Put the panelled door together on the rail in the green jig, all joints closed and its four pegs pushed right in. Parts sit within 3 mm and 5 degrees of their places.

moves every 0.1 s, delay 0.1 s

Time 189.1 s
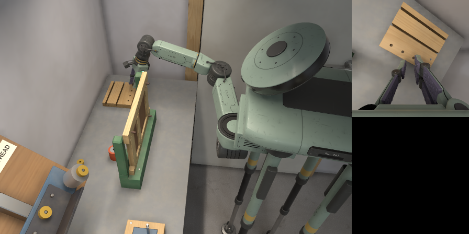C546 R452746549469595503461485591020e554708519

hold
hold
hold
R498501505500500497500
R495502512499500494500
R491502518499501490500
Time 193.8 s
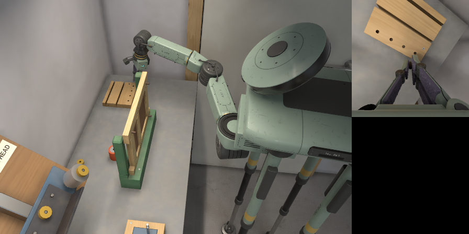C546 R457747560479598503461489591007e548706518

R518491489500499518500
R512493489500499515500
R507496491500499511500
R504497494500500507500
R502498498500500504500
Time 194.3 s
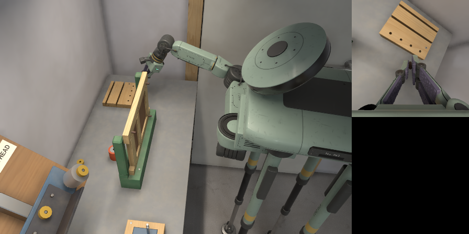C546 R465743554451587505465475590007e577714518

hold
hold
hold
hold
B497503500
B493507500
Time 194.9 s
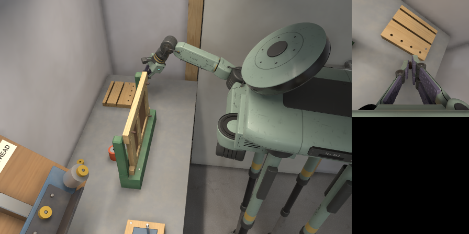C546 R466743553449586505466475590007e578715518

B489512500
B485516500
B480521501
B476525501
B473530501
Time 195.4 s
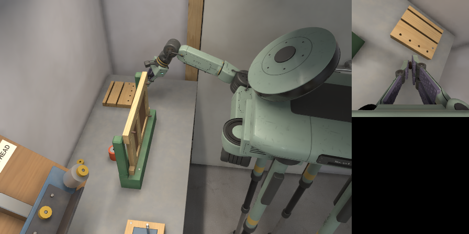C546 R470743545449586504465475590007e582715510

B470533500
B467536500
B464538501
B463540501
B461542501
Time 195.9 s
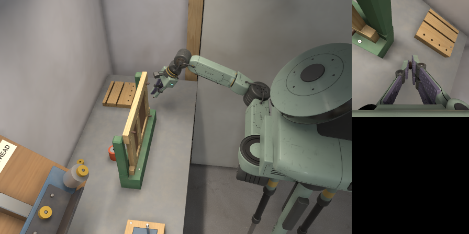C546 R483742523449586504465474590007e595715489

B460543501
B459544501
B459544500
B460543500
B462541501
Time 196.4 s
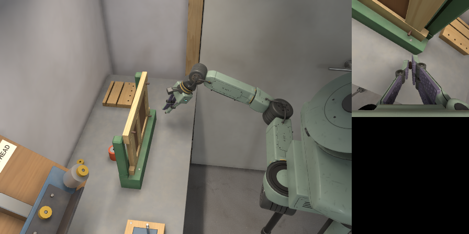C546 R498743495449586504465474590007e611715461

B463539501
B465537501
B468534501
B471532501
B474528500
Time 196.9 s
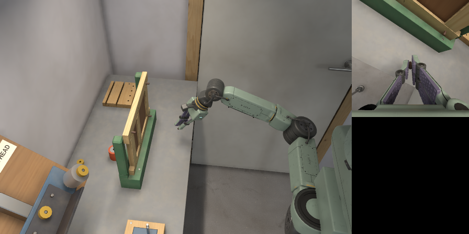C546 R514742468449586504465474590007e627715432

B477524500
B482519500
B486515501
B491511500
B495506500
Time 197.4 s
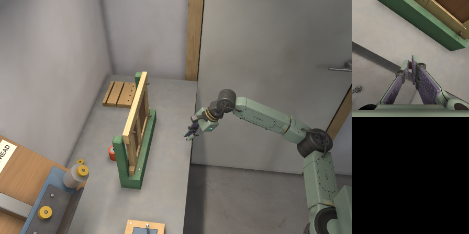C546 R521742456449586504465474590007e634715422

hold
hold
hold
hold
R500499497500500503500
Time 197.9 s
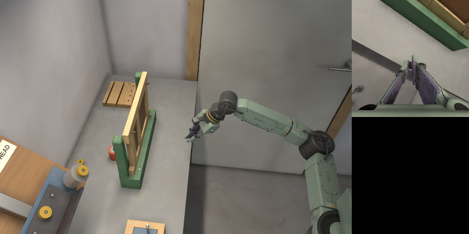C546 R522743454449586504465475590007e634715420

R499498495501501506500
R498497491502501511500
R494496486502501515500
R487496482501500518500
R480497480502500518500
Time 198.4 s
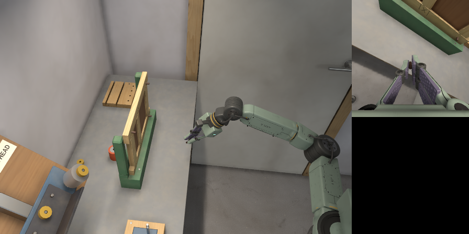C546 R521741450437577507470468590007e642721419

R472499478502500519500
R465501476502500519500
R460503475502500519500
R458504475502500519500
R460506475502501519500
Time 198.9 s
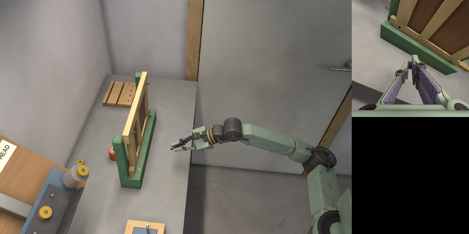C546 R502741437413548509485455588007e640740418

R461506476502501519500
R467507479502501519500
R471508480501500519500
R479507483501500518500
R485506486502501516500
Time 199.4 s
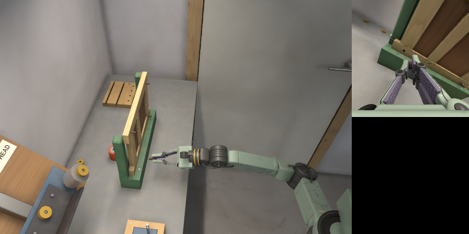C546 R484745425402515511502451587007e630766411

R492504491501501511500
R496502495500501506500
hold
R499501499501500501500
hold
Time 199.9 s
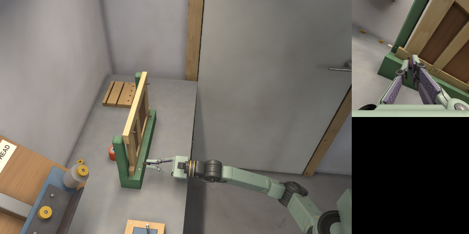C546 R481746422401501512511450586007e626777405

hold
hold
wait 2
R495499499
R491498497
R490498497
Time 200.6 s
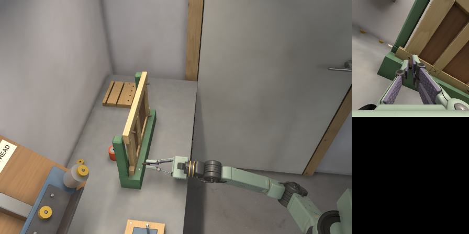C546 R480746421401500512510450586007e626777405

R490499498
R492500500499500500500
R495501501
R496501501
R496501501
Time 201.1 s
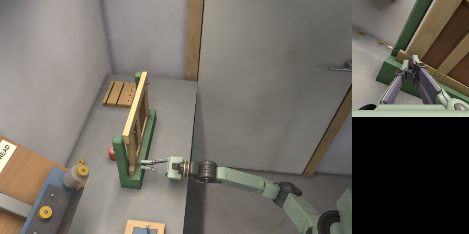C546 R475746421401500512510450586007e620777406

R497501501
R497500501
hold
R498500500
hold
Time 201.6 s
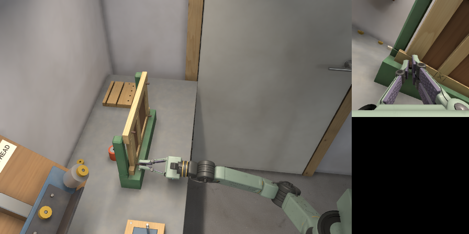C546 R474746421401500512510450586007e619777406

hold
R495500501
R491500501
R489501501
R489501502
R492501501
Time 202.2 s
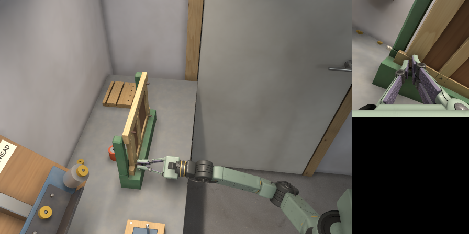C546 R472746421401500512510450586007e617777406

hold
R496499501
hold
R495499501
R495500501
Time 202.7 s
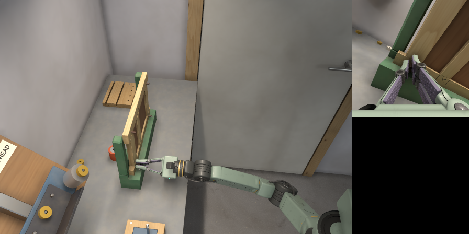C546 R471746421401501512510451586007e616776406

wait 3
R497500500
R499500500501500500510
hold
hold
R500501500
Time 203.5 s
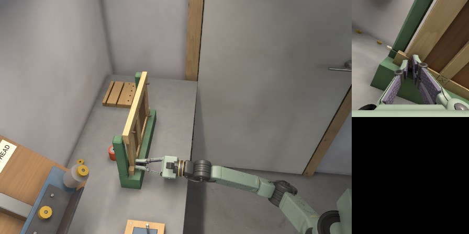C546 R471746421401501512510450586015e616776406

R500501500
R507501499
R516500498500500500504e516500500
R525497497500499501500
R532494496500499501540
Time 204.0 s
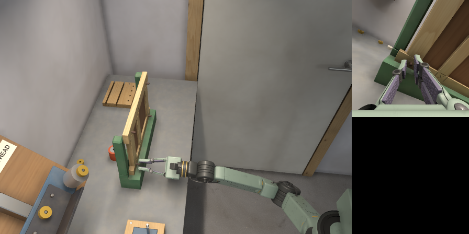C546 R477746421401500512510450586020e622776406

R534490496500499501540
R533486496500500500540
R523488497500500500535
R513493498
R506497499
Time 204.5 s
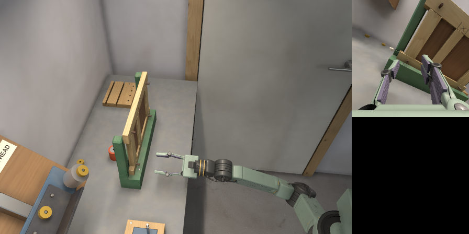C546 R491740419401499511510450586062e635776404

R504498500
R502498500
hold
hold
hold
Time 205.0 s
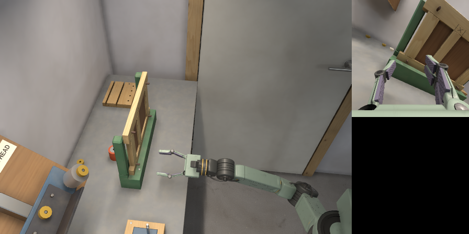C546 R492740419401499511510450586070e636776404

hold
hold
hold
hold
hold
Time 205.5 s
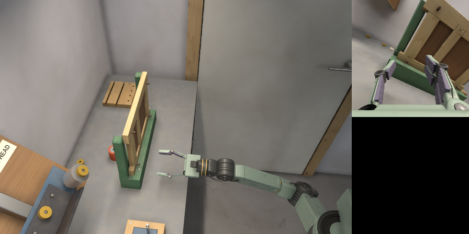C546 R492740419401499511510450586070e636776404

done
